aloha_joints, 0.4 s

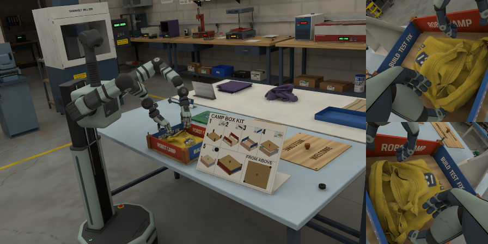R joints 118 -10 69 106 66 7 36, 402 94 902, -16 16 -97, 98 -12 -18, 44, tips 13 11 105, 18 68 105, 3 67 105, -11 68 102. L joints 126 48 38 104 33 -22 -78, 475 226 899, -23 5 -97, -63 76 19, 44, tips 12 -11 104, 18 -68 105, 3 -68 106, -10 -68 102. Torso joints 706. Base. Camera 1219 -1536 1613, -37 87 -34, 93 35 -10
[2.196, 0.843, 0.661, 1.817, 0.581, -0.380, -1.364, 0.55, 0.012, -0.011, 0.104, 0.018, -0.068, 0.105, 0.003, -0.068, 0.106, -0.010, -0.068, 0.102, 2.053, -0.177, 1.198, 1.850, 1.157, 0.125, 0.629, 0.55, 0.013, 0.011, 0.105, 0.018, 0.068, 0.105, 0.003, 0.067, 0.105, -0.011, 0.068, 0.102, 0.706, 0.000, 0.000, 0.000]

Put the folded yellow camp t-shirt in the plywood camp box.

[2.250, 0.856, 0.675, 1.816, 0.592, -0.417, -1.344, 0.55, 0.012, -0.011, 0.104, 0.018, -0.068, 0.105, 0.004, -0.069, 0.105, -0.010, -0.068, 0.102, 2.117, -0.159, 1.229, 1.862, 1.185, 0.089, 0.629, 0.55, 0.013, 0.010, 0.105, 0.017, 0.068, 0.106, 0.003, 0.068, 0.106, -0.011, 0.068, 0.102, 0.706, 0.000, 0.000, 0.000]
